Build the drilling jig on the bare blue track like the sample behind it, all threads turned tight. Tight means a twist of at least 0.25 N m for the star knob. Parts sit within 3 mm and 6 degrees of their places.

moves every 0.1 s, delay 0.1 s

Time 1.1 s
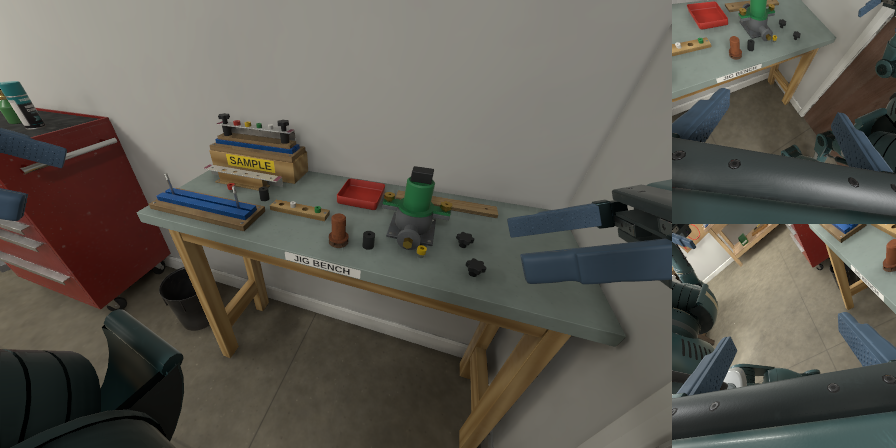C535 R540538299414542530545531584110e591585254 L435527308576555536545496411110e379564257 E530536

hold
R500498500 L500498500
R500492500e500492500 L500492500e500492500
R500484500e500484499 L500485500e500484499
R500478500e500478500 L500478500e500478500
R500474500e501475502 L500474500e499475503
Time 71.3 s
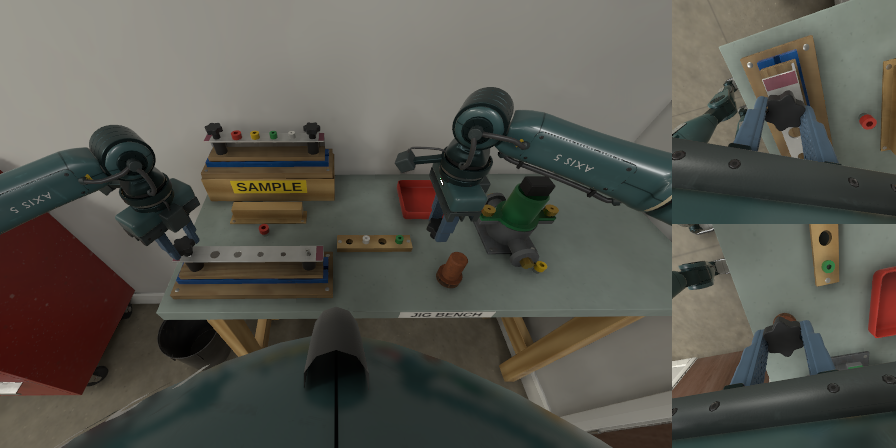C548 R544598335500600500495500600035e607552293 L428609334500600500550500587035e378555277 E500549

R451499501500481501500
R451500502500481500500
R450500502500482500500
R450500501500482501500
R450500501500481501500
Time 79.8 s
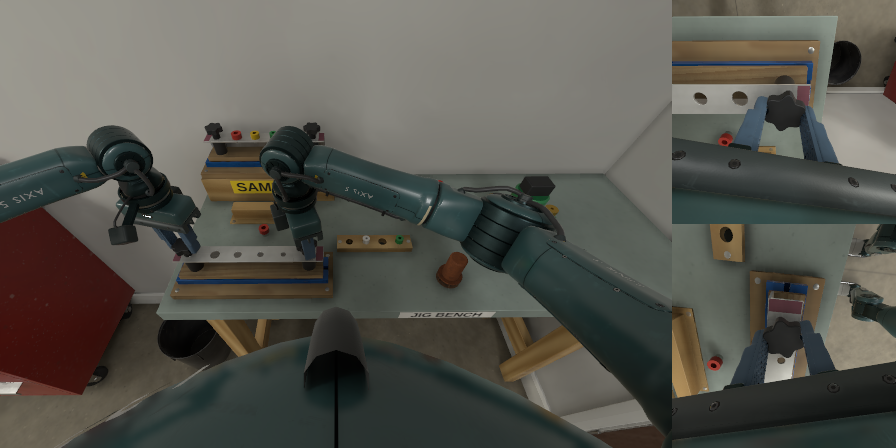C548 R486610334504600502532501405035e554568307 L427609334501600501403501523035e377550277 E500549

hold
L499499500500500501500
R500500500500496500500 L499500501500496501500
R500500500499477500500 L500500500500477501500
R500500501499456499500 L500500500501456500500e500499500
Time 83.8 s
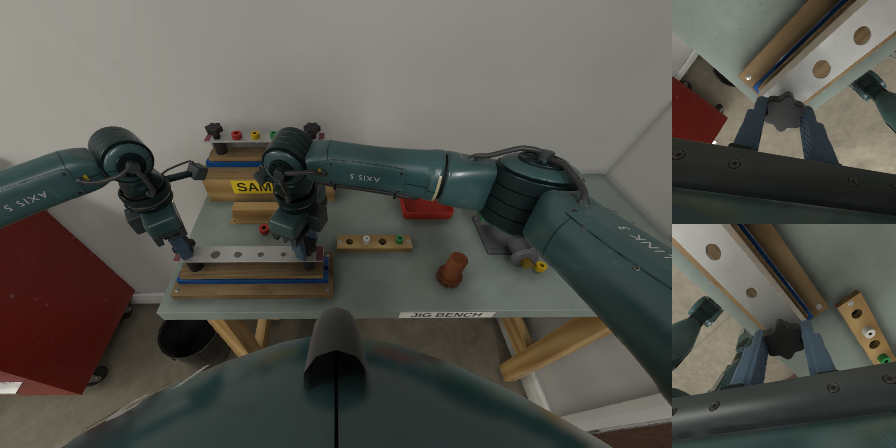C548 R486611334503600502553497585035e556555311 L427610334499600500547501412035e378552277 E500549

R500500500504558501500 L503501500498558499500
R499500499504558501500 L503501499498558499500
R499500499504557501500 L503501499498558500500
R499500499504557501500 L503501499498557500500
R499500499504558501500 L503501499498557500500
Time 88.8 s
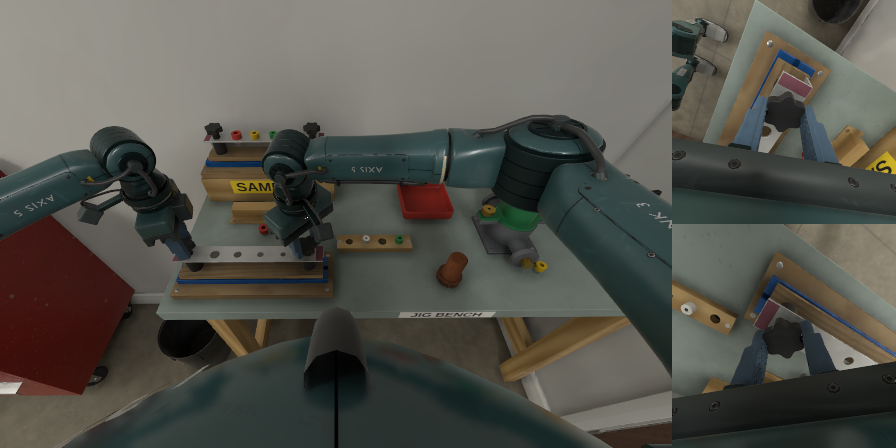C548 R486611334503600504428505431036e556546313 L427610334500600500473500596035e379557276 E500549

R499500499501548502500 L500500499499548500500
R499500499502559502500 L500500499499559500500
R499500499503561502500e500508499 L500500499499561500500
R499500499503562502500 L500500500498561500500
R498500499503562502500 L500500500498561500500
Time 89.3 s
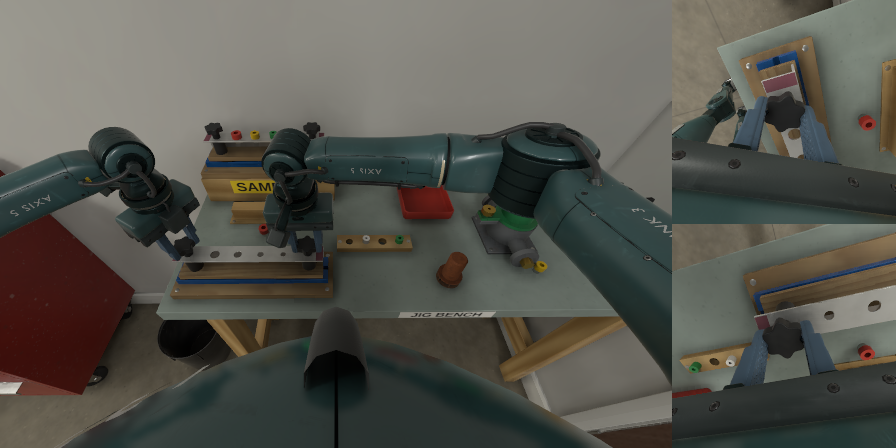C548 R486611334503600503401503513035e556548313 L427610334500600501559500581035e378556276 E500549

R498500499503562502500 L501500500498561500500e500494503
R498500499503562503500 L501500500499561500500
R498500499503562503500 L501500500499561500500
R498500500504562503500 L501500500499561500500
R498500500504562503500 L501500500499561500500
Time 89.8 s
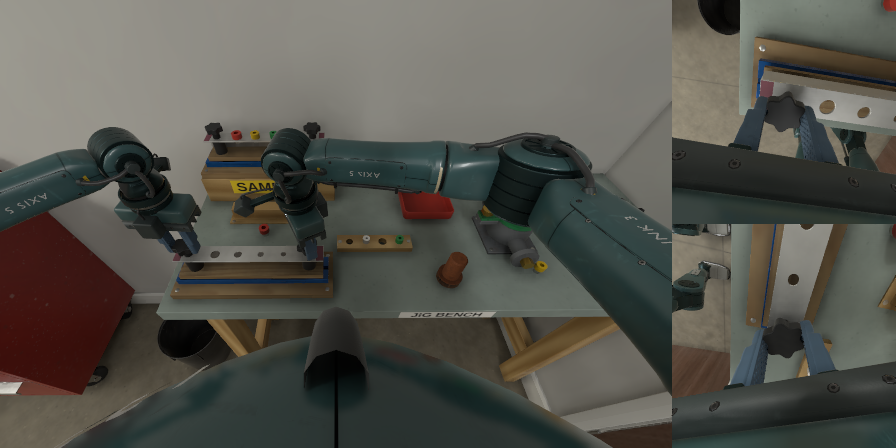C548 R486611334504600502469499595035e556551312 L427610334500600500598500482035e378553276 E500549

R498500500505562503500e503512497 L502500500499561501500
R498500500505562503500 L502500500499561501500
R498500500505561502500 L502500500499562500500
R498500500505561502500 L502500500498562500500
R499500500505562502500 L502500500498561500500
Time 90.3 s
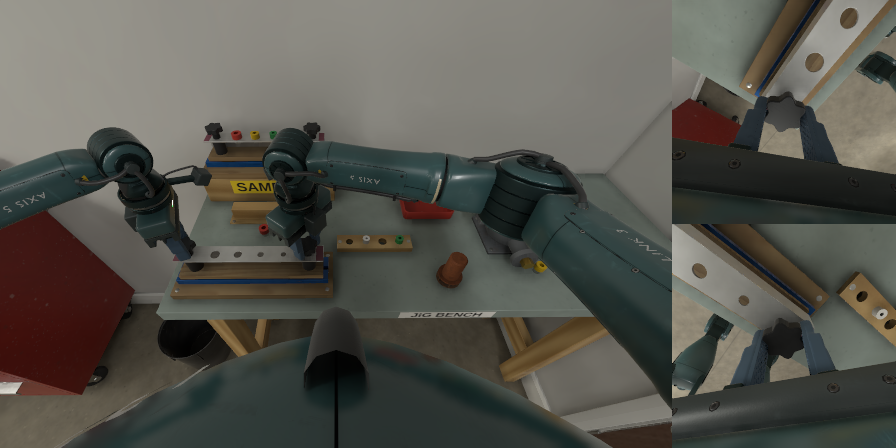C548 R486611334503600501571497570035e556556311 L427610334500600501527501404035e377552276 E500549

R499500500505562501500 L503500499499561500500
R499500500504562501500 L503500499498561500500e501494504
R499500500504562501500 L502500499498561500500
R499500500504558501500 L502500499498557500500
R499500500503537501500 L502500498498537501500
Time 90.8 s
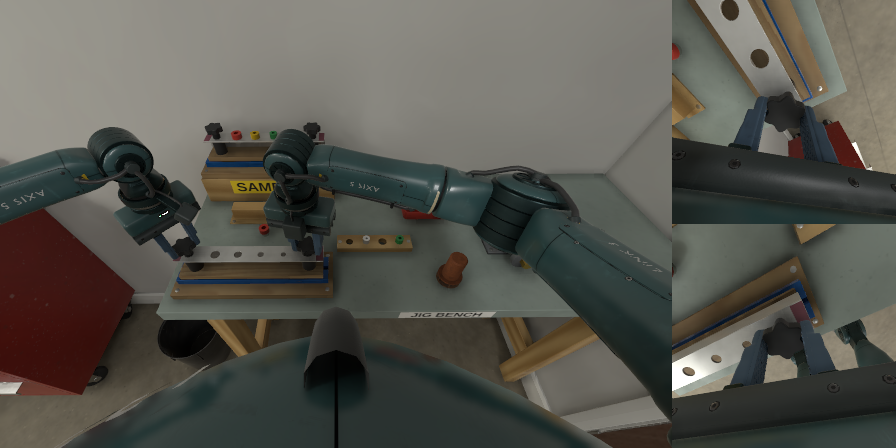C548 R486611334503600502594498466035e556561309 L427610334500600501426501433035e377550277 E500549

R499500500502515500500
hold
hold
R499500500501500500514 L502500498499500501514
hold
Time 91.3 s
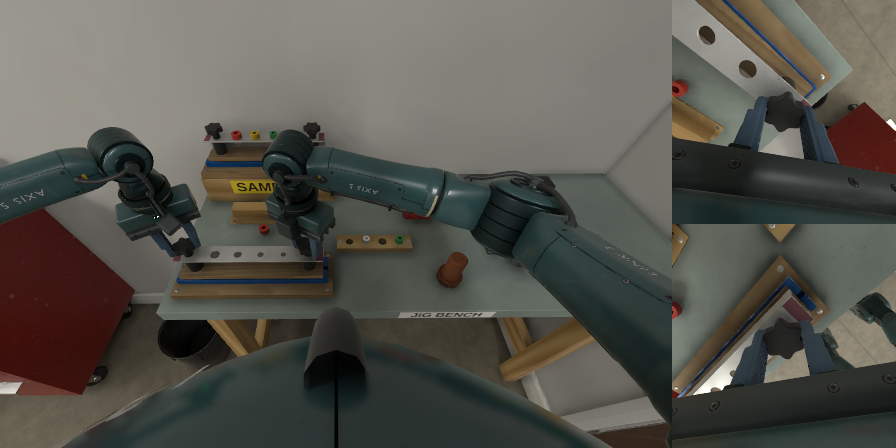C548 R486611334503600503584499446036e556563309 L427610334501600501413501451035e377550277 E500549

hold
hold
R500500501500497500500 L499500500499496500500
R500500500499477499500 L499500500500477500500
R500500500499456499500 L500500500500456501500
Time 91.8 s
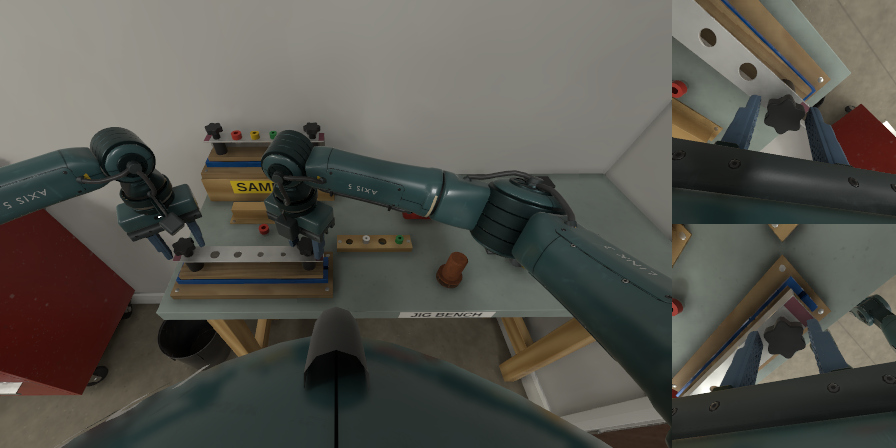C548 R485611334503600503587499451049e556563309 L428610334500600500416500446049e378550278 E500549

R500500500498446499500 L500500500500445501500
R501500500498444498500 L500500500501443500500
R501500500498443498500 L500500500501443500500
R500500500498443498500 L500500500501443500500
R500500500498443498500 L500501500500443500500
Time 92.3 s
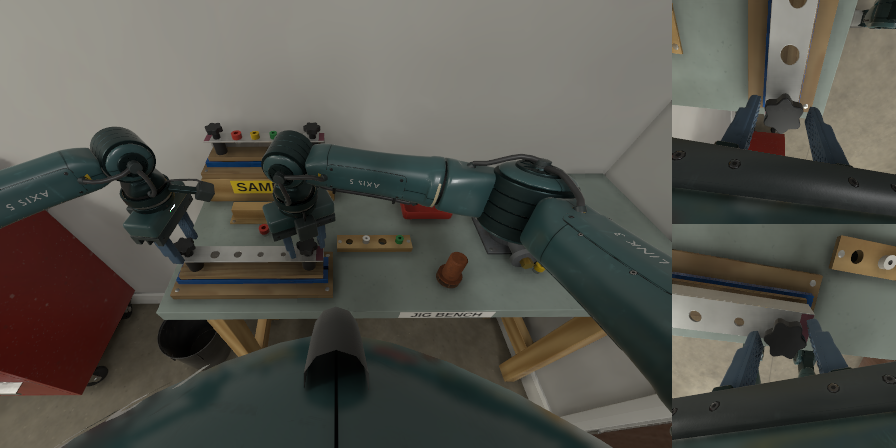C548 R486612334503600504588496547049e557558311 L428610334500600500500500400049e378552277 E500549

R499500500498443499500 L500500500500443500500e500500500
R500499500498443499500 L500500500501443501500
R500500500498443498500 L500500500501443501500
R500500500498443498500e500496501 L500500500501444500500
R499500500498444498500 L500500500501444500500
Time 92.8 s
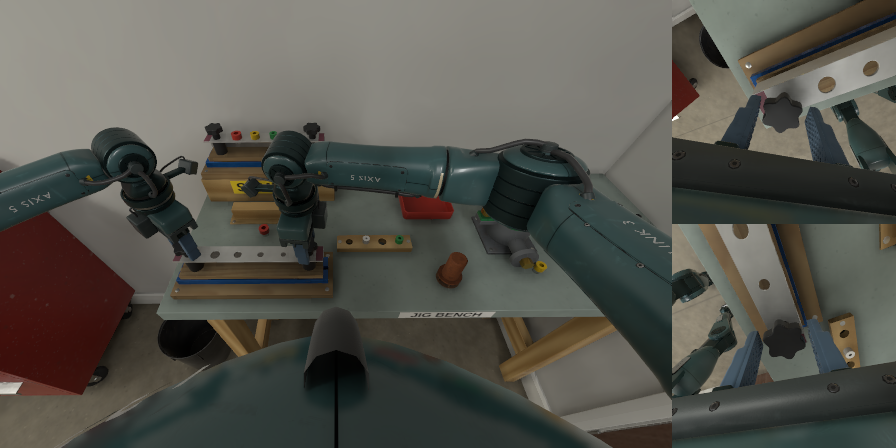C548 R486612334503600504503496600049e557553312 L427610334500600500587500450049e378553277 E500549

R500500500498444498500 L500500500500443500500
R500500500498443499500 L501500500500443500500
R500500500498443499500 L500500500500443501500e500500500
R500500500498443498500 L500500500501443501500
R500499500498443498500 L500500501501443500500
